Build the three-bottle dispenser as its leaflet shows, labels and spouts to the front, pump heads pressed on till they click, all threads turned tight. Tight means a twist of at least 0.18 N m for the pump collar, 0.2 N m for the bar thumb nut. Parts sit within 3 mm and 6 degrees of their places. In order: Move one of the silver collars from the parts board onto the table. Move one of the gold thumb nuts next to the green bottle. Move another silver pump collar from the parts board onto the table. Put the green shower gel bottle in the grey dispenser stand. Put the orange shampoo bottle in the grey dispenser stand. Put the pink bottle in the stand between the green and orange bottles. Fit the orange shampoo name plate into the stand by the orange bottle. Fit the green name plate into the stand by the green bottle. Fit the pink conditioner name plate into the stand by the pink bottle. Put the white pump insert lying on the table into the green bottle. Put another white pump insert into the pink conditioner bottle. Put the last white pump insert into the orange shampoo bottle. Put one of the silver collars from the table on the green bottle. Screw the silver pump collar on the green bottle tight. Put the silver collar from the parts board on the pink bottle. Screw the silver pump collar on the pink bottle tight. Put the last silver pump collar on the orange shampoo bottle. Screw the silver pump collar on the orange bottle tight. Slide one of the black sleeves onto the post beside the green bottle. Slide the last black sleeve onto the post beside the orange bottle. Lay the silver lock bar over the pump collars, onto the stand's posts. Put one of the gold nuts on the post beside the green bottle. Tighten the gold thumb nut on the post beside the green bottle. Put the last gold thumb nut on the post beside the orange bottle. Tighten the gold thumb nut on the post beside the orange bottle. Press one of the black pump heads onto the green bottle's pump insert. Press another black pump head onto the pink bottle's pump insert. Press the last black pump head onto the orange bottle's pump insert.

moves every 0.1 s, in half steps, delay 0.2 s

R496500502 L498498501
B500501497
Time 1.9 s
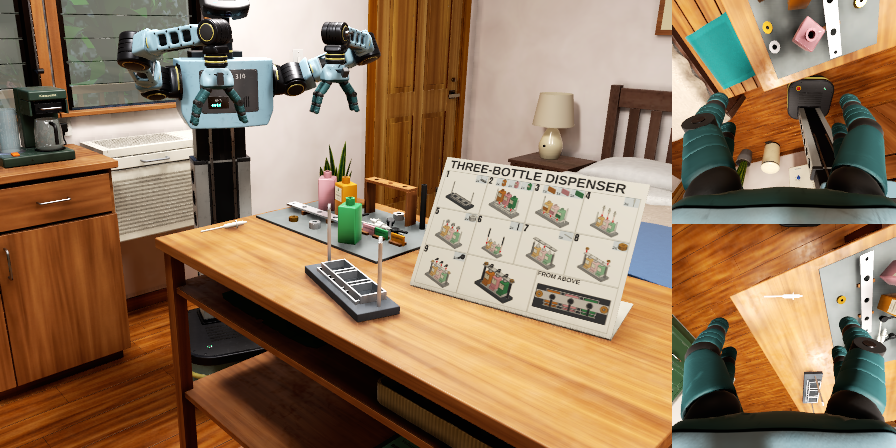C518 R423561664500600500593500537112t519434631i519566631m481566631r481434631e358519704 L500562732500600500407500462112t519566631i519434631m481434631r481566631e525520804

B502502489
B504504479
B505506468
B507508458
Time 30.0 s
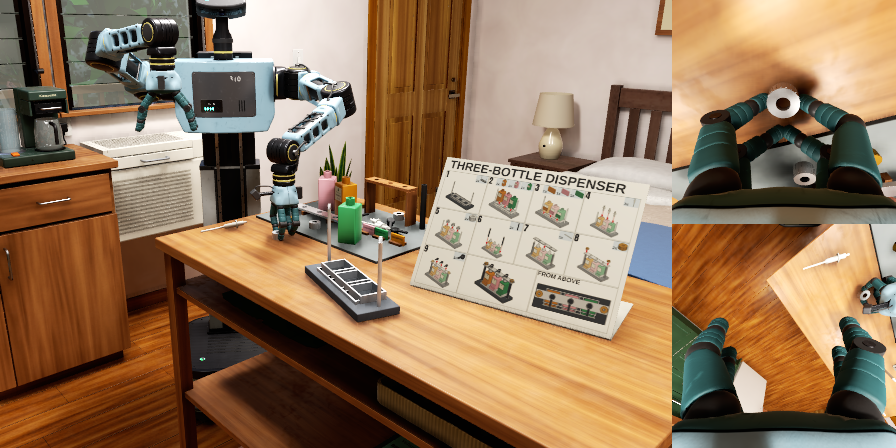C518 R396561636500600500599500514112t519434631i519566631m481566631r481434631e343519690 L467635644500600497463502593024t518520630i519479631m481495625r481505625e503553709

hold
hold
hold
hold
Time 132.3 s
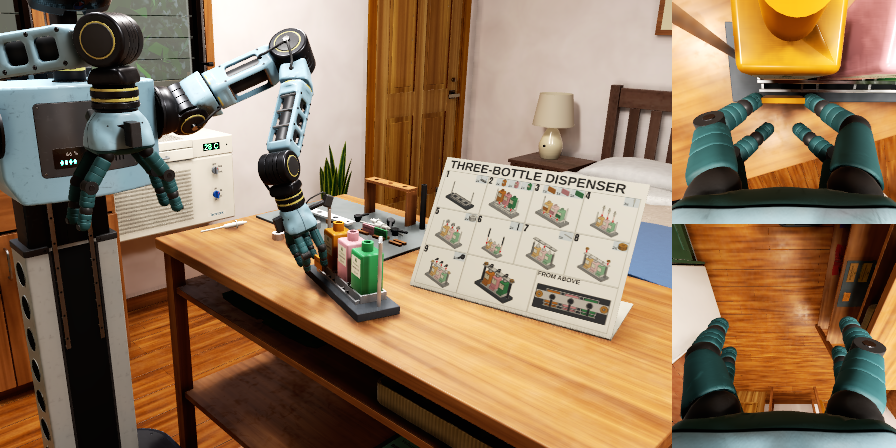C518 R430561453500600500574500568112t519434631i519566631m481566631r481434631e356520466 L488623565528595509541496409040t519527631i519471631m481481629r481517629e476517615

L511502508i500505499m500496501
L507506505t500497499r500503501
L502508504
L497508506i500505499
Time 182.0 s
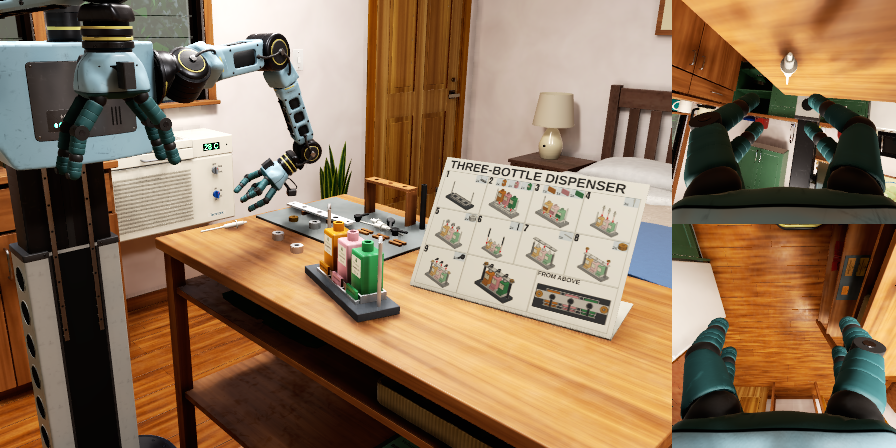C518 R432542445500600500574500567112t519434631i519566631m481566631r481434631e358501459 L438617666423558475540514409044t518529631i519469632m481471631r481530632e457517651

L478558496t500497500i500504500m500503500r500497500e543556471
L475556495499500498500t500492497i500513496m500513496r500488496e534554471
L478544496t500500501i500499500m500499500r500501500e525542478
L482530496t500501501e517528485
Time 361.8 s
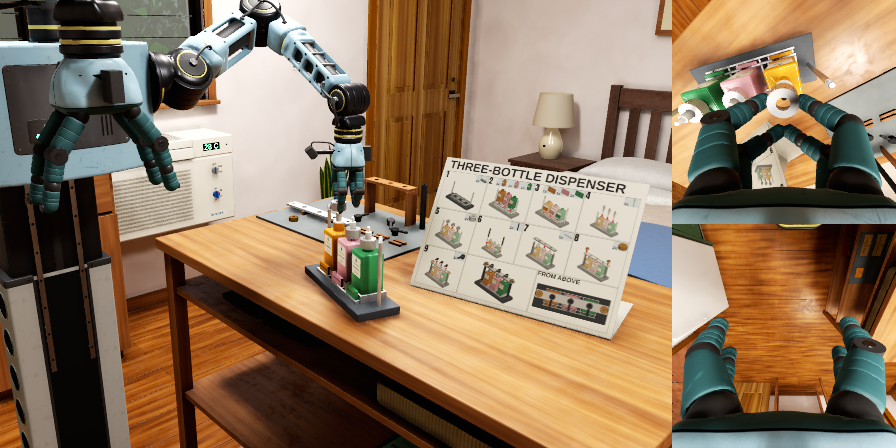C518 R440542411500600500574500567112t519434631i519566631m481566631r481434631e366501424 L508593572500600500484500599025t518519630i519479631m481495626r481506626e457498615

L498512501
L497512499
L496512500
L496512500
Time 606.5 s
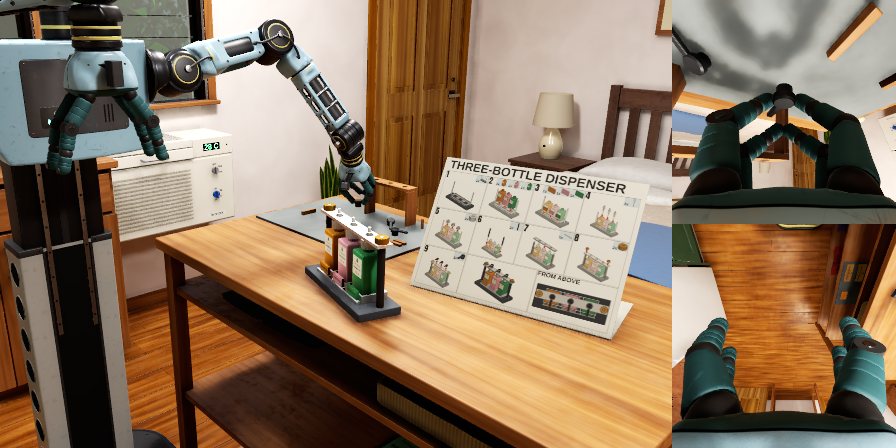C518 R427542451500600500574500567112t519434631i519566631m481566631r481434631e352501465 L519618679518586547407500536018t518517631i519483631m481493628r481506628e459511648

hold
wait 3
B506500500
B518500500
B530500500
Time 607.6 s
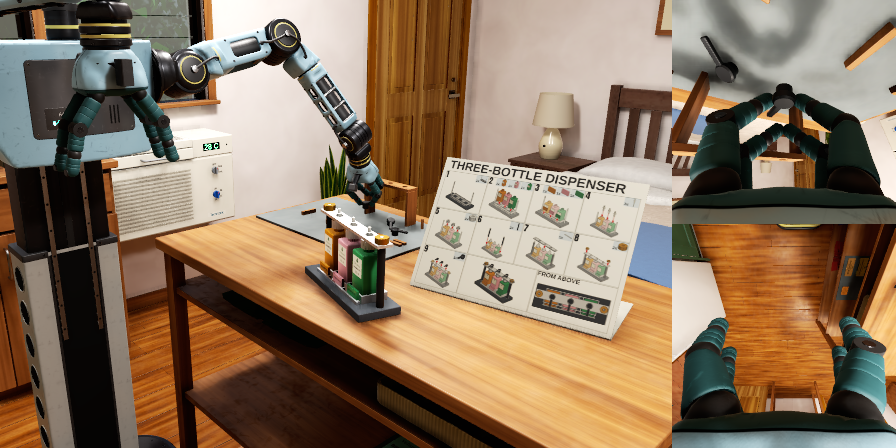C518 R434542444500600500574500567112t519434631i519566631m481566631r481434631e360501457 L526617671518586547407500537018t518517631i519483631m481493628r481506628e467511640

B544500500
B536500500
B525500500
B513500500
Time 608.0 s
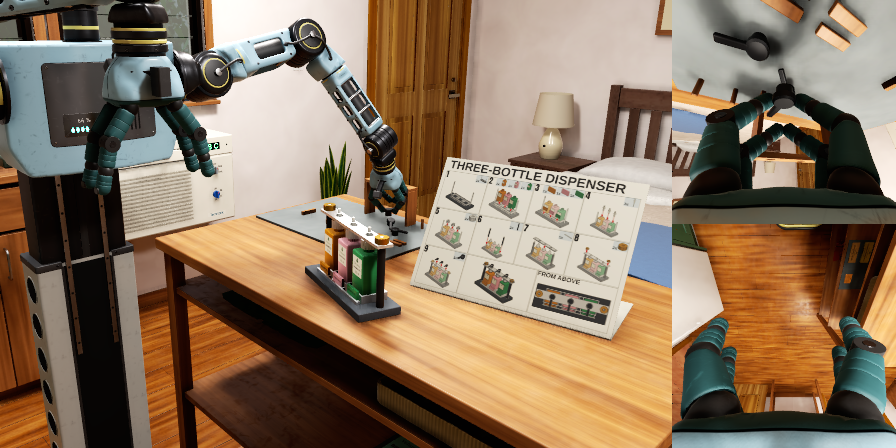C518 R448543427500600500574500567112t519434631i519566631m481566631r481434631e373501442 L540618656518586547407500536018t518517631i519483631m481493628r481506628e481511625

hold
hold
hold
hold
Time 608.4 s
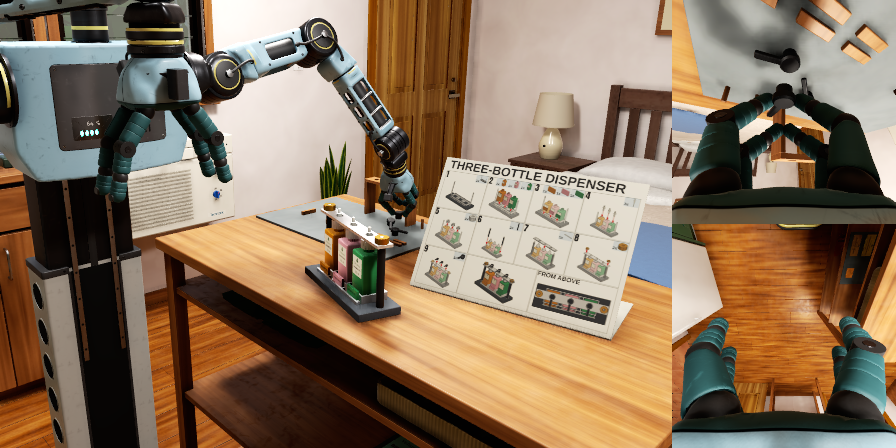C518 R453542422500600500574500567112t519434631i519566631m481566631r481434631e377500436 L545618650518586547407500536018t518517631i519483631m481493628r481506628e485511620

hold
hold
hold
hold
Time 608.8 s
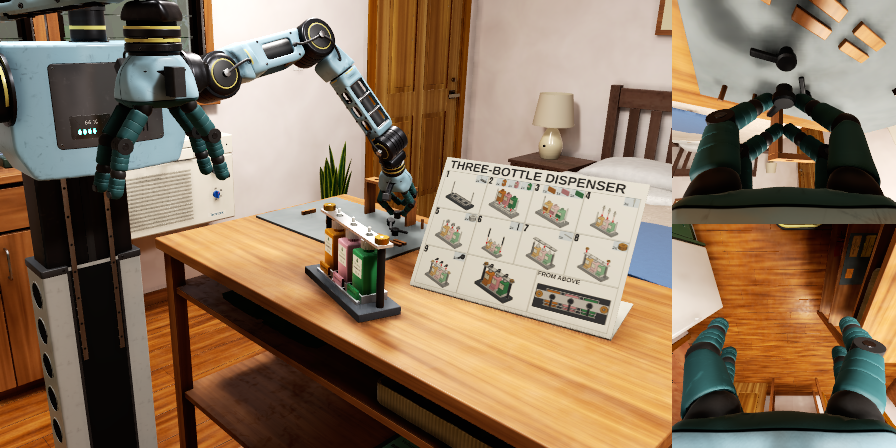C518 R453542423500600500574500567112t519434631i519566631m481566631r481434631e378501437 L545618651518586547407500536018t518517631i519483631m481493628r481506628e485511620

L491486482490482494500
L489474461478462489500
L483460432467436483500
L478448410459416481500t500490497i500518493m500505497r500495498
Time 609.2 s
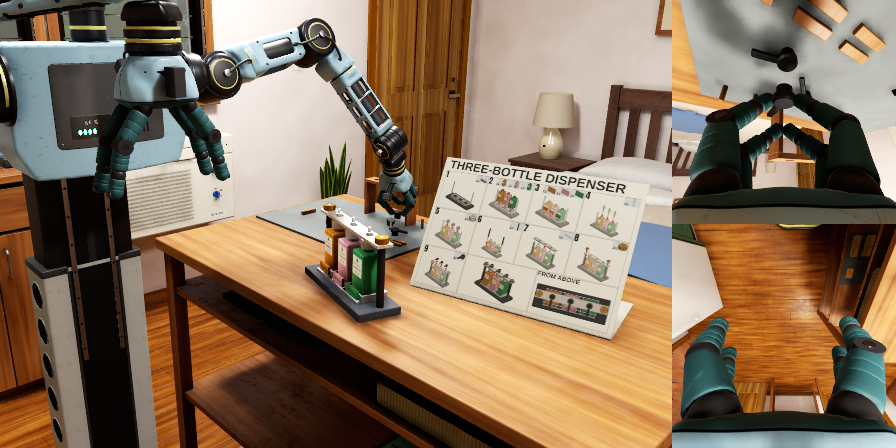C518 R452542423500600500574500567112t519434631i519566631m481566631r481434631e378501436 L544617650518587546406501535018t518517631i519483631m481493628r481506628e485511620

L470440390456404480500t500488496i500520491m500508496r500492496
L466434373456400485500t500487495i500522490m500510495r500490495
L460432363459400490500t500485494i500525489m500512494r500488494
L459434357463402494500t500483493i500526487m500514492r500486492
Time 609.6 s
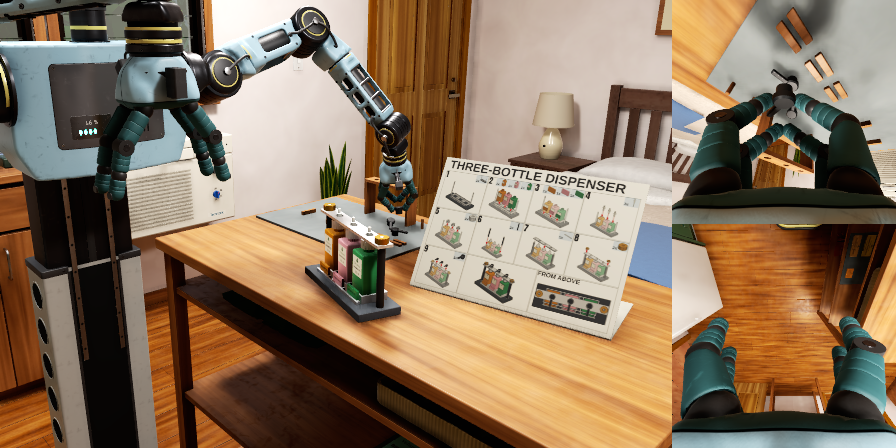C518 R453542423500600500574500567112t519434631i519566631m481566631r481434631e378501436 L542610638511593534401514494018t518517631i519483631m481493628r481506628e482504621

L460438354466406500500i500527487m500515492r500486492
L459442352470408502500
L458444350471410506500i500527486r500486492
L458448350473412509500
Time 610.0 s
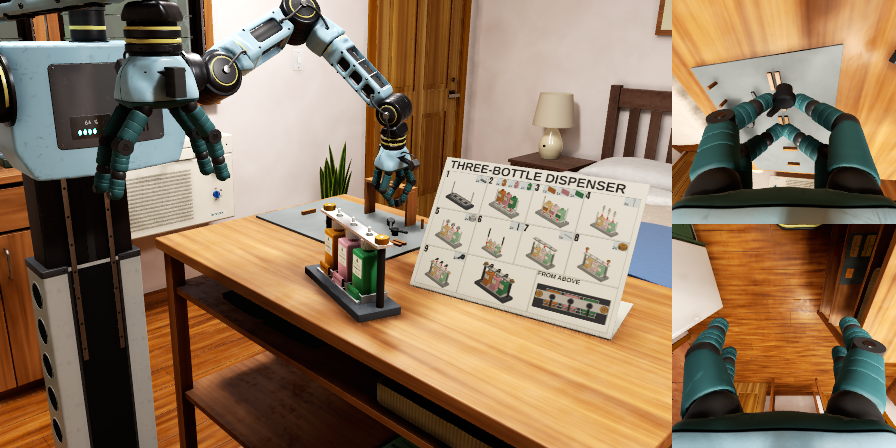C518 R452542423500600500574500567112t519434631i519566631m481566631r481434631e378501437 L536600615502598518420512442017t518517631i519483631m481494628r481505627e477497621

L458452349475412513500
L458456349477410516500
L457462347479408520500
L457466347479406524500
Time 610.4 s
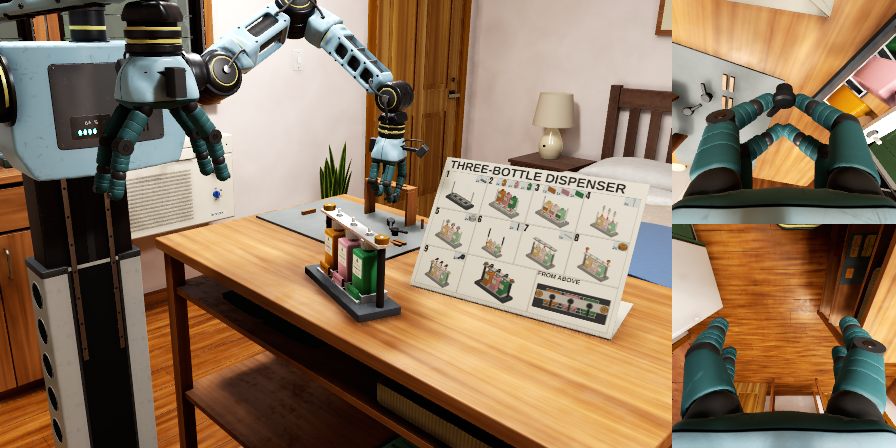C518 R452542423500600500574500567112t519434631i519566631m481566631r481434631e378501437 L530592591494600503456500410017t518517631i519484631m481494628r481505627e476494619

L457472347482402530500
L458476350482400534500
L461484360484398540500
L465490372487398545500
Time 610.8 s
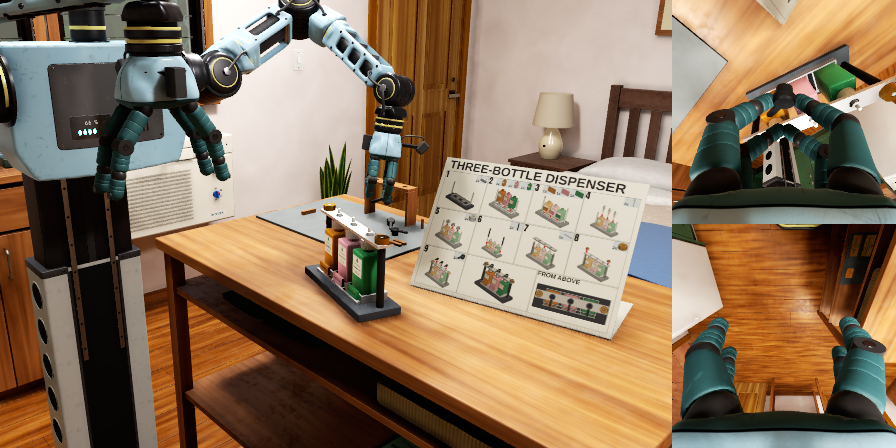C518 R453542423500600500574500567112t519434631i519566631m481566631r481434631e378501437 L523587567485598487506488401017t518517631i519484631m481494628r481505627e480494617

L471496391489404548500
L474502410491414548500
L481506438493436535500
L487508462496460522500
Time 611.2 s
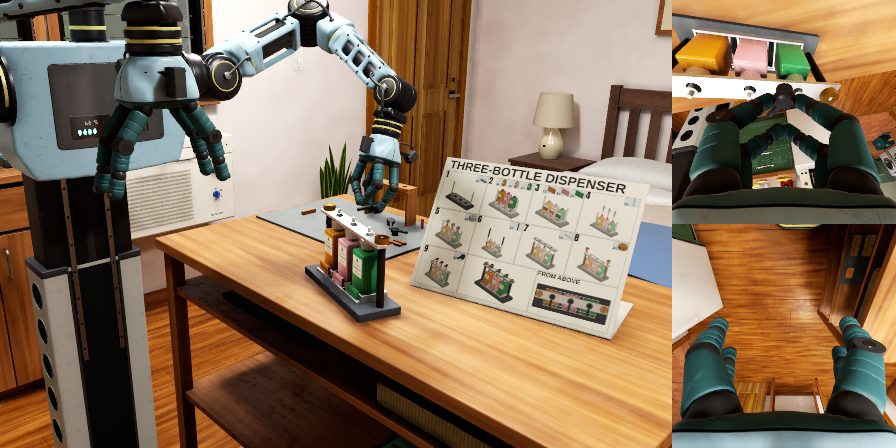C518 R453542423500600500574500567112t519434631i519566631m481566631r481434631e378501437 L518585545476592470560490420017t518517631i519484631m481494628r481505627e486499613

L492506480497478513500
R496500500 L495502491498490505500t500485494i500524489m500512494r500489494
Lt500490497i500517494m500504498r500496498
Lt500492498i500514495m500502499r500499499
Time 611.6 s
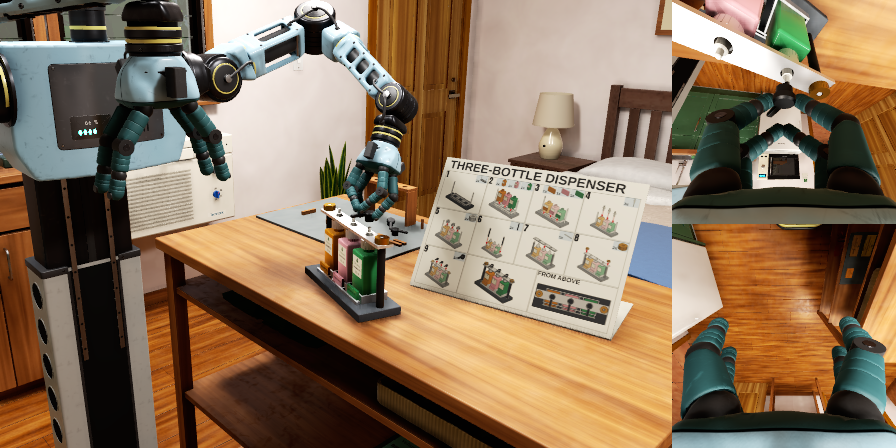C518 R453542423500600500574500567112t519434631i519566631m481566631r481434631e378501437 L515586537471587460580499440017t518517631i519484631m481494628r481505627e488503612

Lr500498499
hold
hold
L499500498499502503500
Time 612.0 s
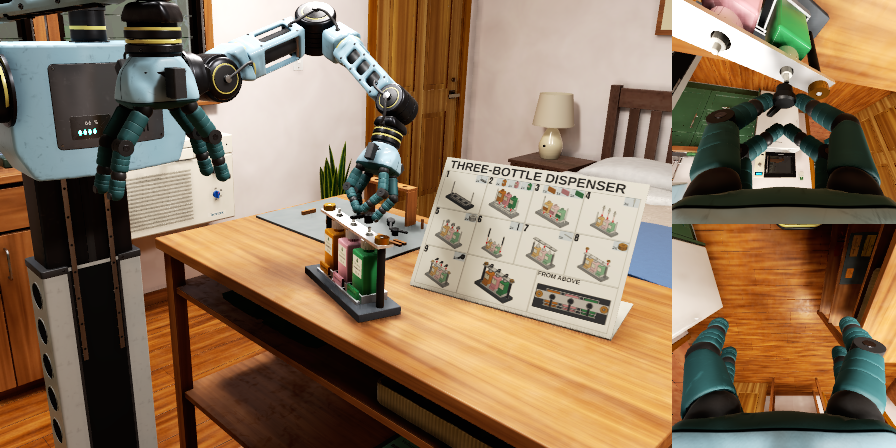C518 R453542423500600500574500567112t519434631i519566631m481566631r481434631e378501436 L515586536471587459581500442018t518517631i519483631m481493628r481506628e489503612

L501500497497504506500
L502504499497504506500
L500506500498504505500
L498508501t500492497i500513495m500502499r500498499
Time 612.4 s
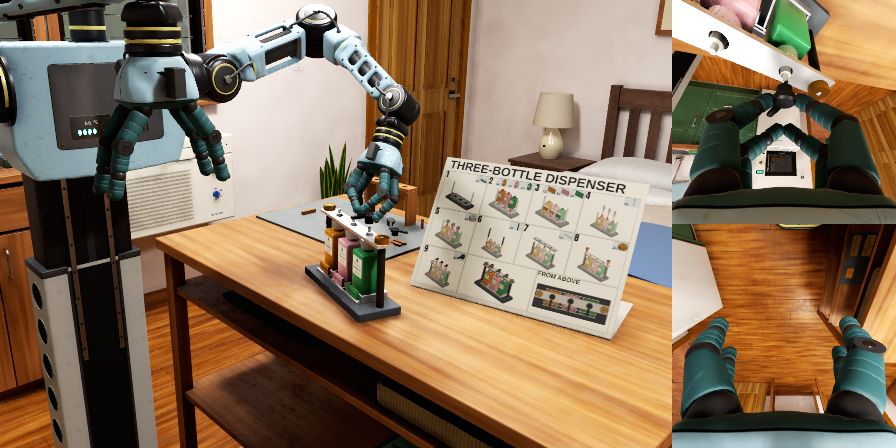C518 R452542423500600500574500567112t519434631i519566631m481566631r481434631e378501436 L516586536469586459581501441018t518517631i519483631m481493628r481506628e489504612

L496510500
L496512500
L496512502
L496512502t500491497i500515495m500503499r500497499
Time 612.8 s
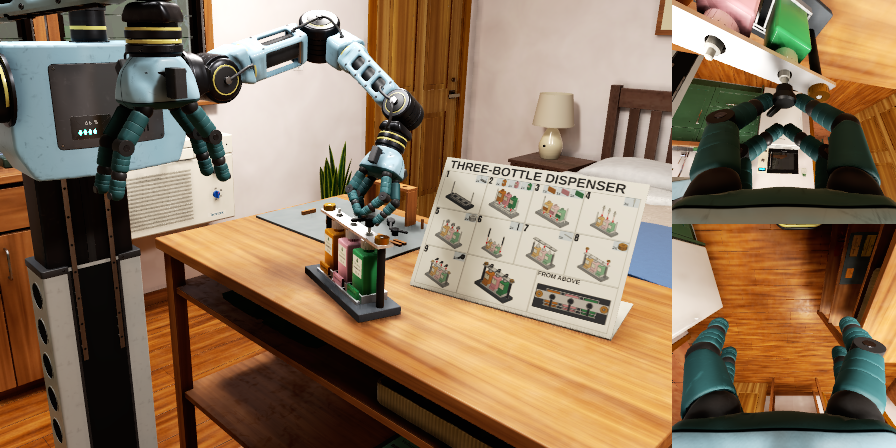C518 R453542423500600500574500567112t519434631i519566631m481566631r481434631e378501436 L516588536467585459580502440018t518517631i519483631m481493628r481506628e490507612

L498512501
L498510501
L498508501
hold
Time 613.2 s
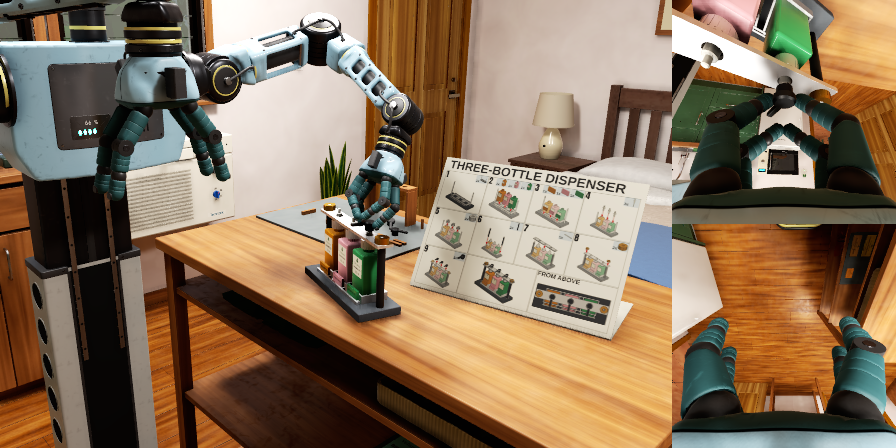C518 R453542423500600500574500567112t519434631i519566631m481566631r481434631e378501436 L516590536467585459580502440018t518517631i519483631m481493628r481506628e491509612

L496498500t500490497i500517493m500506498r500495498
Lt500489496i500519492m500507497r500493497
hold
hold
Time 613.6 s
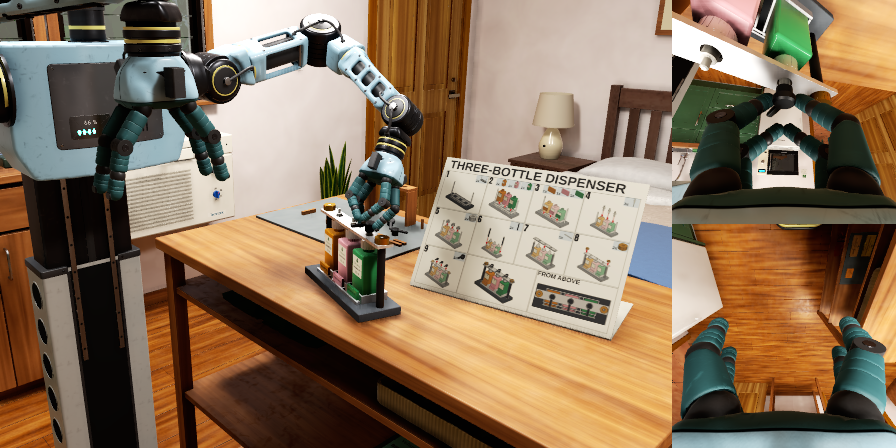C518 R452542423500600500574500567112t519434631i519566631m481566631r481434631e378501437 L516591536467585459580502440018t518517631i519483631m481493628r481506628e491509612

L496498502
hold
Lt500492498i499514495m500502499r500498499
L498500501i499514495
L497502499i499514495
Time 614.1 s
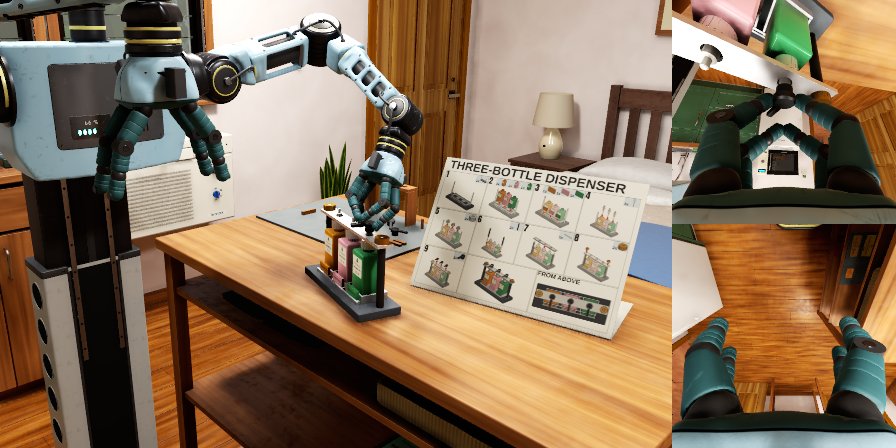C518 R452542423500600500574500567112t519434631i519566631m481566631r481434631e378501437 L516591536467585459580502440018t518517631i519483631m481493628r481506628e491509612

L496504500i499514495
L496506500i499515494
L496508502t501490496i499517493m500505497r500495497
Lt501488495i499519492m500507496r500493496
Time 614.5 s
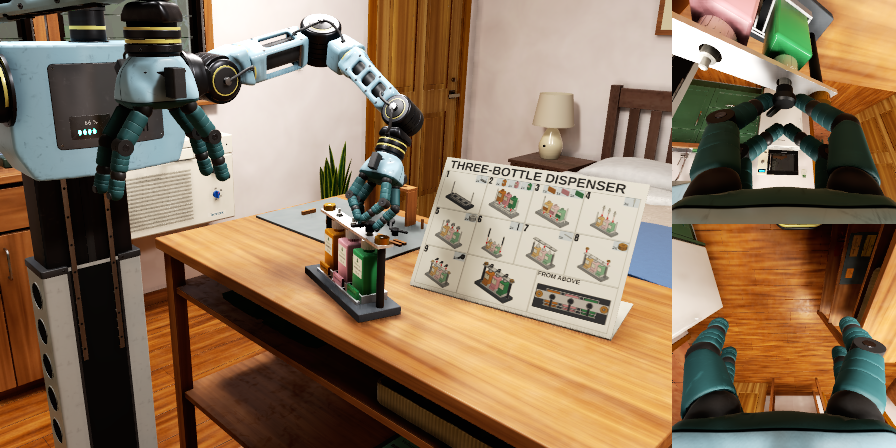C518 R452542423500600500574500567112t519434631i519566631m481566631r481434631e378501436 L516591536467585459580502440018t518517631i519483631m481493628r481506628e491509612

Lt500487495i499521491m500509495r500491495
Lt500484494i499525488m500513493r500487493
L496506502t500480492i499531483m500519489r500482489
Lt500480491i499532482r500481488
Li499532482
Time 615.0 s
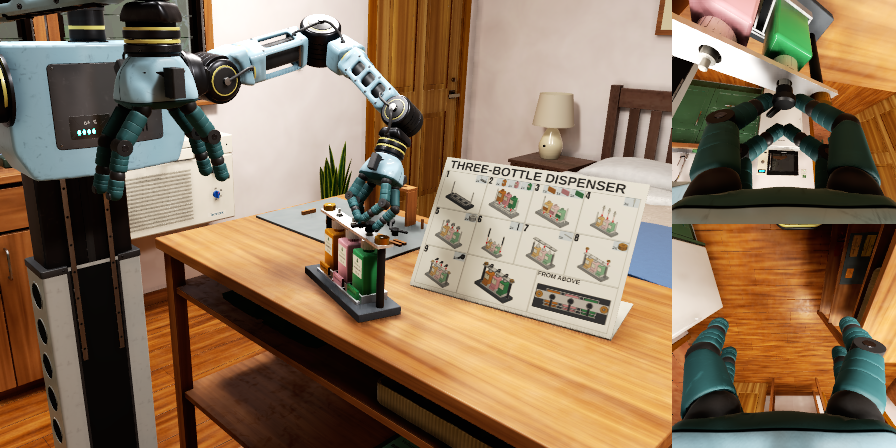C518 R452542423500600500574500567112t519434631i519566631m481566631r481434631e378501437 L516591536467585459580502440017t518516630i519483631m481494627r481505627e491510612

Li499531483r500482489
hold
L498506501i499532483m500519489r500481489
L498508501
hold
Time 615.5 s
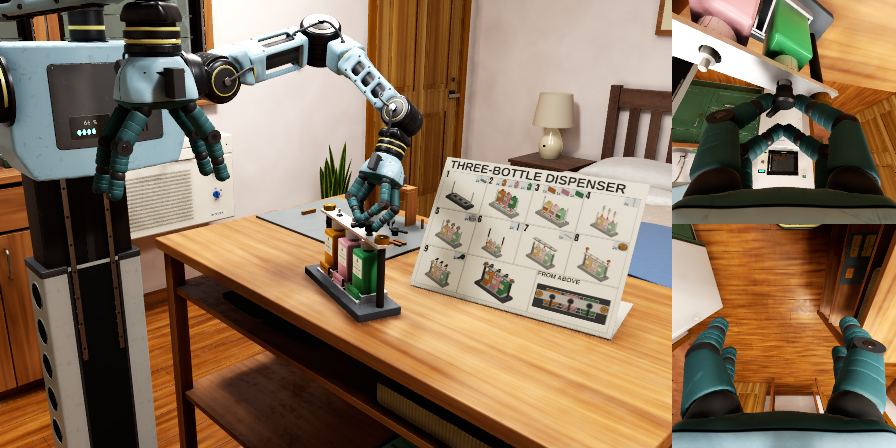C518 R452542423500600500574500567112t519434631i519566631m481566631r481434631e378501437 L516591536467585459580502440016t518516630i519484631m481494627r481505627e491509612

L498510501
hold
L498510501
hold
Lt501481492i499532483m500518489r500482489
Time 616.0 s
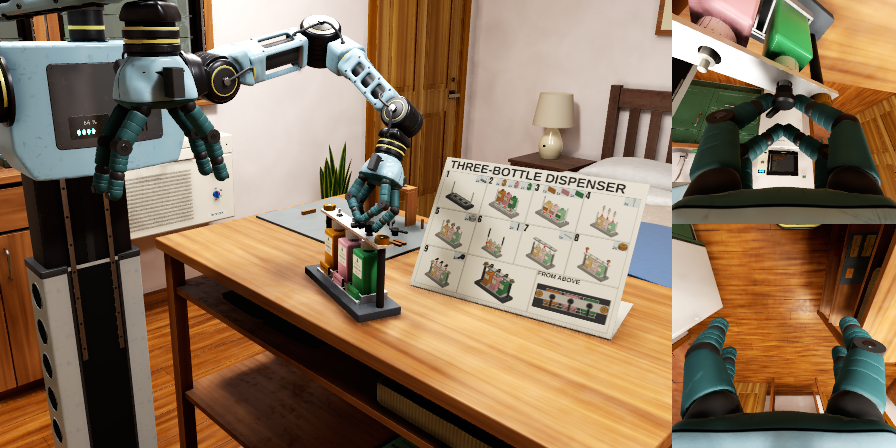C518 R452542423500600500574500567112t519434631i519566631m481566631r481434631e378501437 L516592536467585459580502440016t518516630i519484631m481494627r481505627e492510612

Li499532483
Li499532483
Li499532482
Lt500484493i499527484
Lt500488495i499524487m500515492r500485492
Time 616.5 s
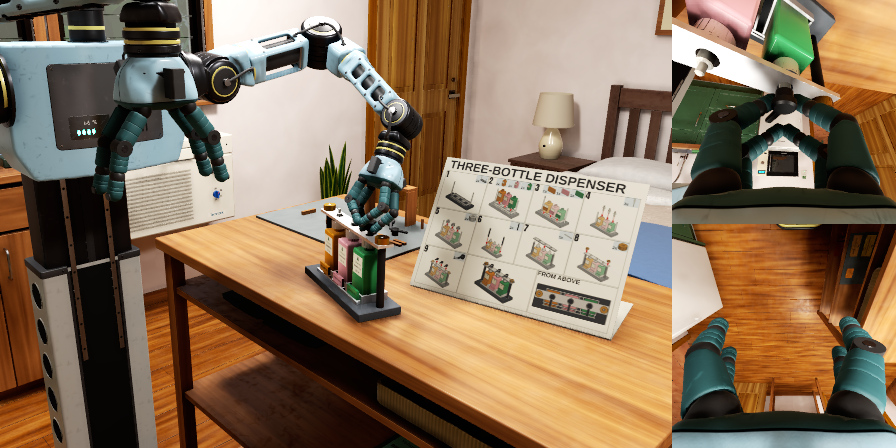C518 R452543423500600500574500567112t519434631i519566631m481566631r481434631e378501437 L516593536467585459580502440009t519512629i519488630m481494627r481505627e492511612

L496498502i499523487
Li499523487
Li499523488
Li499523488
Li499523488
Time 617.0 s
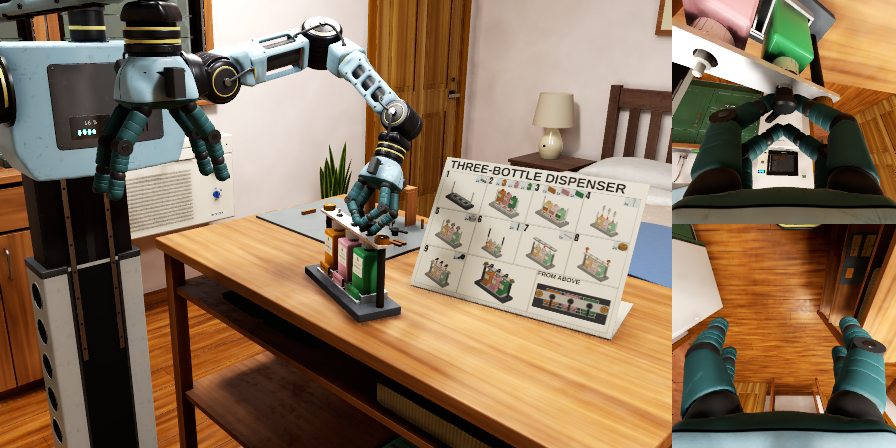C518 R452542423500600500574500567112t519434631i519566631m481566631r481434631e378501437 L516593536467585459580502440009t518512629i519488630m481494628r481505627e492511612

Li499523488
Li499523488
Lm500514492r500486492
Lt500491497i500517492m500509494r500491494
Lt500497499i500505498m500501498r500499498
Lt500501500i500499500m500496500r500504500
Lt500503500i500497500m500494501r500506501
Lt500505500i500495500m500492501r500508501
Lt500513501i500489500m500485503r500516503
L496498500t500511501i500488500m500486503r500515503
Lt500506501m500486503r500512502
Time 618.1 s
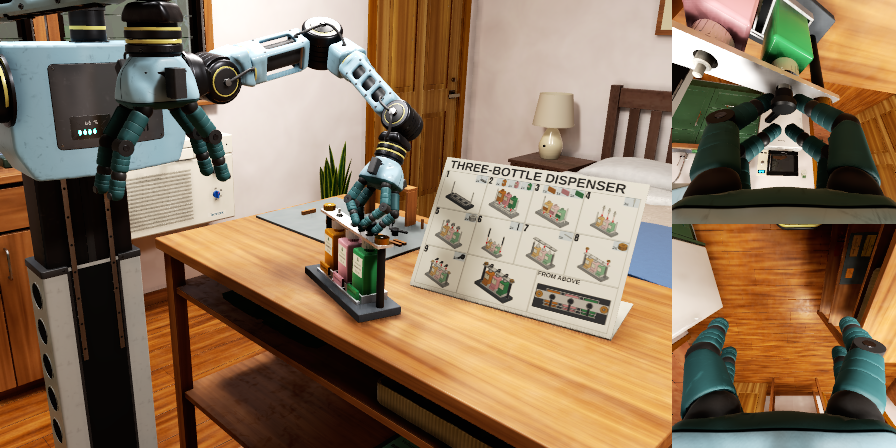C518 R453542423500600500574500567112t519434631i519566631m481566631r481434631e378501437 L516593536467585459580502440016t518516630i519484630m481488628r481510628e492511612

Li500497500m500486502r500507501
Lm500486503
L496496505m500486503r500502501
L500478509m500496501
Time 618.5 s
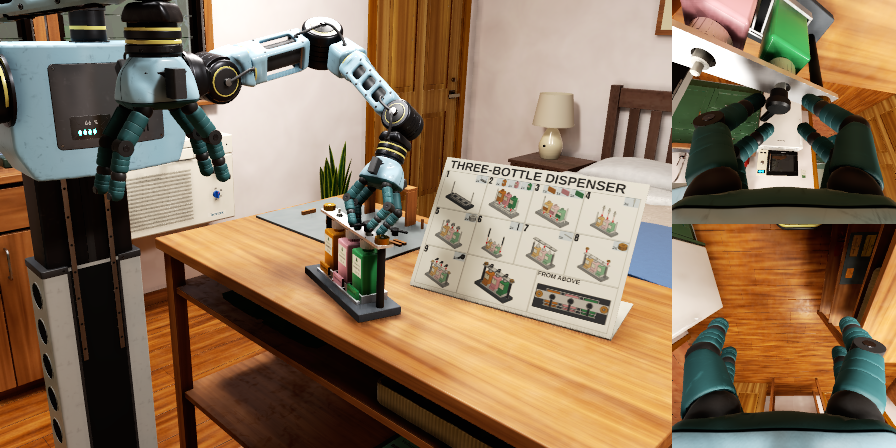C518 R453543423500600500574500567112t519434631i519566631m481566631r481434631e378501436 L516593535467585459580502440037t518526631i519473630m481480629r481525630e492511612

L506464515502496499500t500501500m500503499
L516462530506486499500m500505499
L528468549513470500500
L542480582523450501500
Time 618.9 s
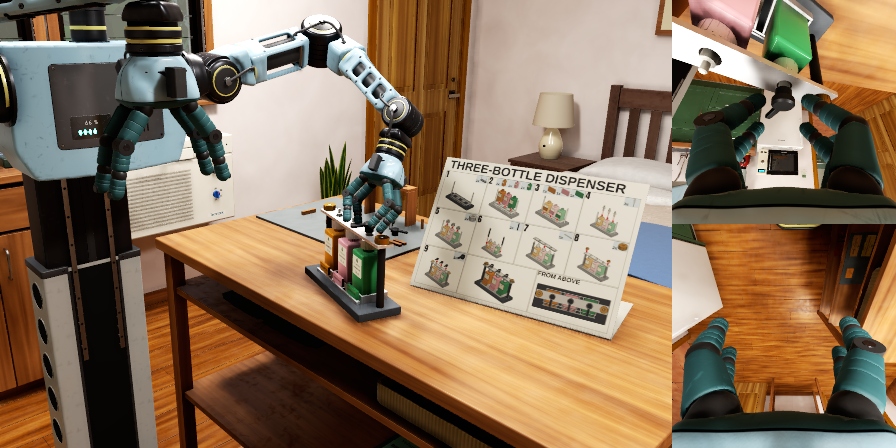C518 R453542423500600500574500567112t519434631i519566631m481566631r481434631e378501436 L516591537467585459580502440036t518526631i519474630m481470632r481527631e491509612

L554488612530434500500
L560498638531428500500m500501500
L563506652529426499500
L560516660524428499500
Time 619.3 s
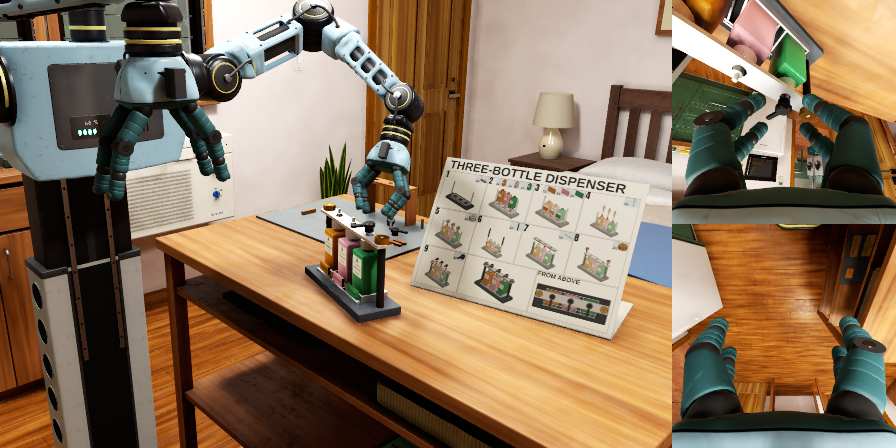C518 R453542423500600500574500567112t519434631i519566631m481566631r481434631e378501436 L523587547476589461591508460037t518526631i519474630m481473631r481527631e486499613

L555522663521432498500
L548528662519436497500
L541534661516438496500
L535540662513440495500
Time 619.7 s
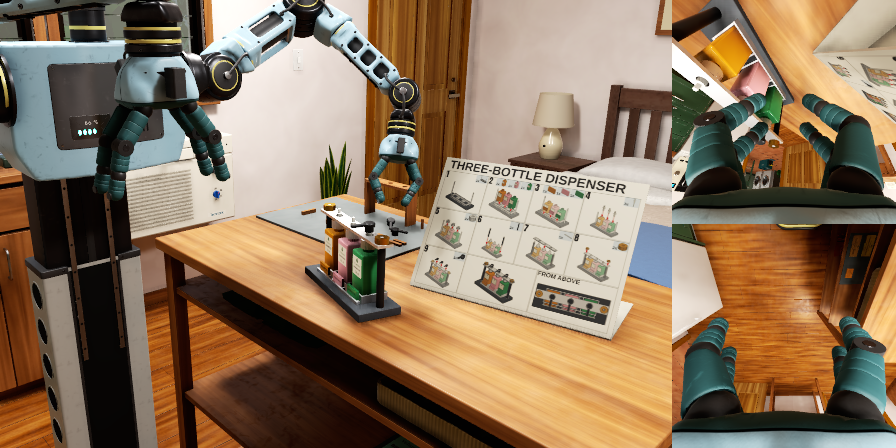C518 R452542423500600500574500567112t519434631i519566631m481566631r481434631e378501436 L533589572490594467599510500037t518526631i519474630m481474631r481527631e481493614

L529546665512438494500
L523554666510438493500
L519560666507436492500
L513566664506432490500
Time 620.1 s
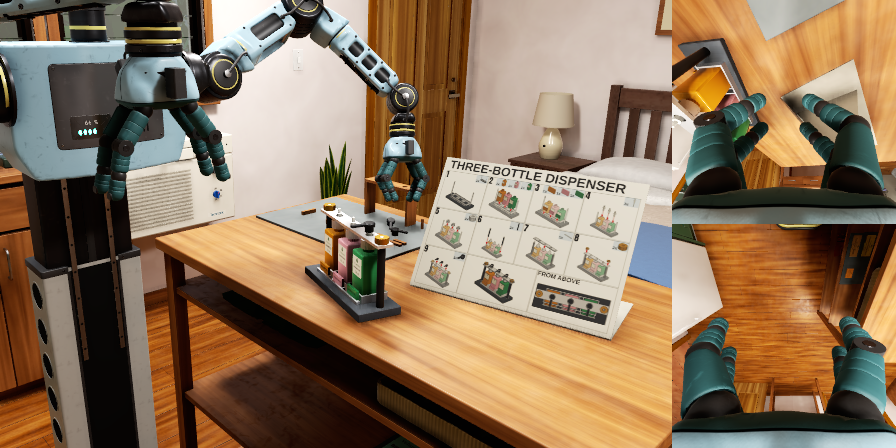C518 R453542423500600500574500567112t519434631i519566631m481566631r481434631e378501436 L540595597502596472594508534037t518526631i519474630m481474631r481527631e479494617

L507572661503428489500
L501578657500420487500
L497580646498418483500
L494568611497434486500
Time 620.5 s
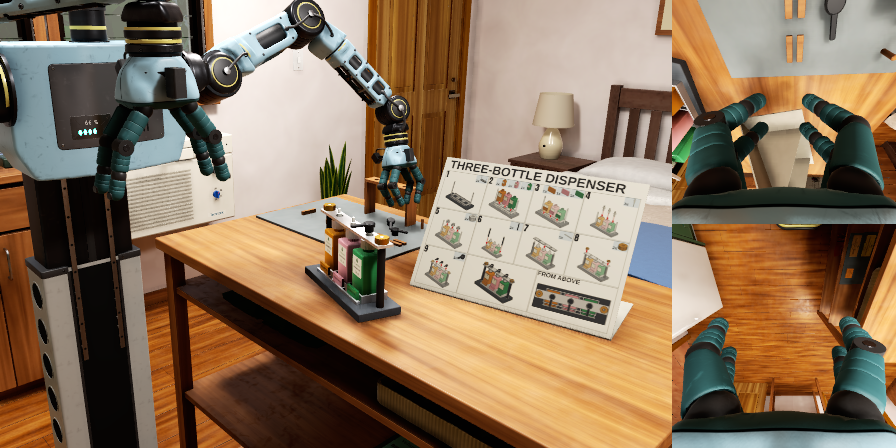C518 R453542423500600500574500567112t519434631i519566631m481566631r481434631e378501436 L544605623516596477575503566037t518526631i519474630m481474631r481527631e479501621

L494550571500456491500
L493528535502476495500
hold
hold
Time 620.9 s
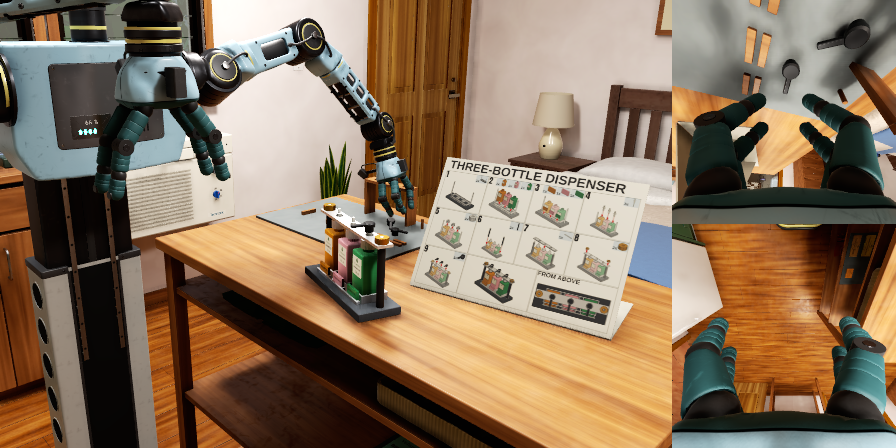C518 R452542423500600500574500567112t519434631i519566631m481566631r481434631e378501436 L544617643530594484546501589037t518526631i519474630m481474631r481527631e479511625

hold
hold
hold
hold
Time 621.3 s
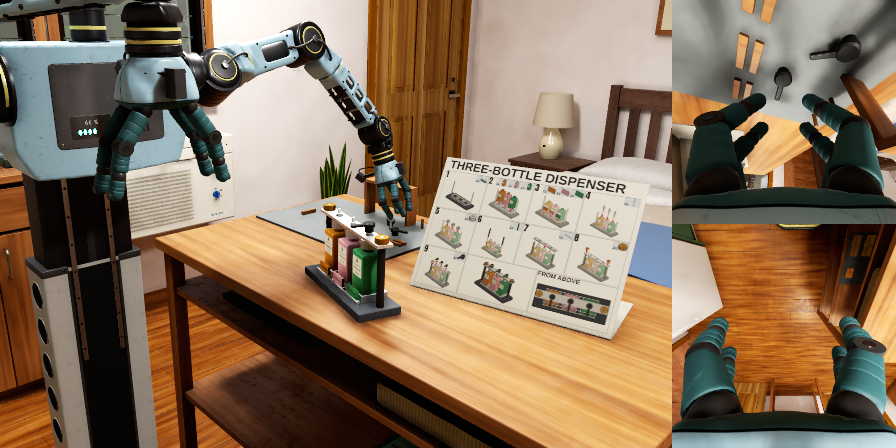C518 R452543423500600500574500567112t519434631i519566631m481566631r481434631e378501436 L544618645532594486541499591037t518526631i519474630m481474631r481527631e479512626

L497500499
hold
L498500501
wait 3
L497514499
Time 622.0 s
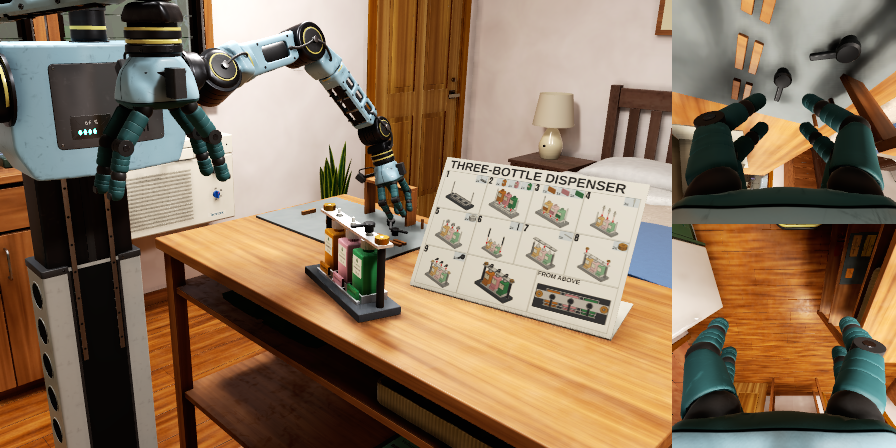C518 R453542423500600500574500567112t519434631i519566631m481566631r481434631e378501436 L544619645532594486541499591037t518526631i519474630m481474631r481527631e480512626

L498530496498498501500
L502548495
L503556494
L504548495
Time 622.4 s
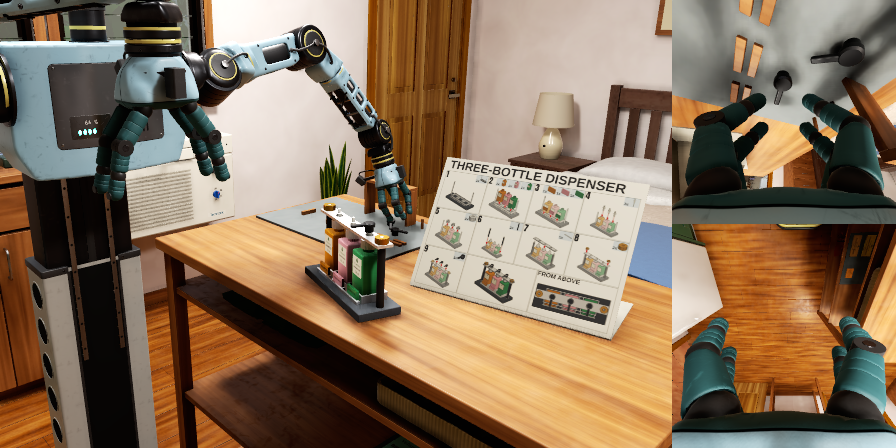C518 R452542423500600500574500567112t519434631i519566631m481566631r481434631e378501436 L544621645531594486541500591037t518526631i519474630m481474631r481527631e480514626

L503534496502500499500
L499518498
hold
L497502499
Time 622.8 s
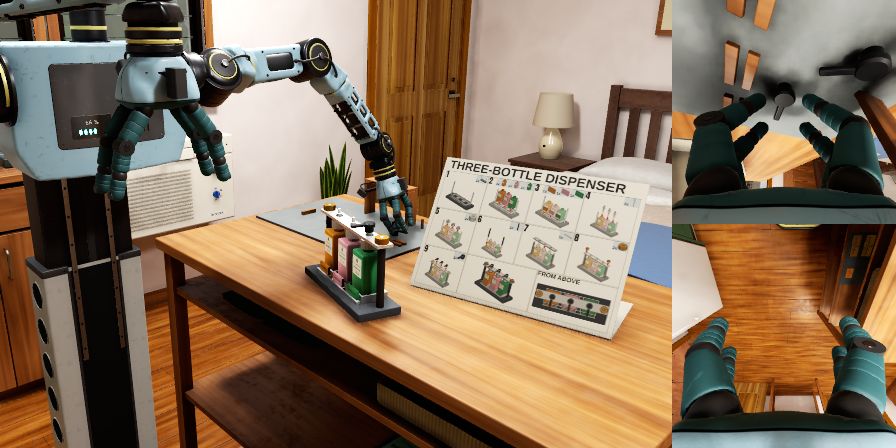C518 R453542423500600500574500567112t519434631i519566631m481566631r481434631e378501436 L545629644531594486541500591037t518526631i519474630m481474631r481527631e483521624

hold
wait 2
Lt500494500i500505501m500506500r500494500
Lt500488500i500511501m500512500r500488500
Lt500488500i500511500m500512500r500488500
